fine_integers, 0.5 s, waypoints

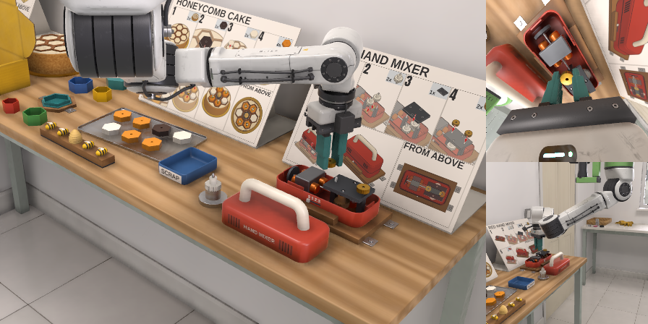R 817 -24 113, 0 0 -100, 92 -39 1, 23. Base. Camera -162 -635 722, 67 57 -48, 66 -75 3
81680,-2390,11292,26157,17291,8,2325,0,0,0

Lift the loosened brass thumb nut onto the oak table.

81492,4288,11363,31310,2083,-23,0,25,-34,-7
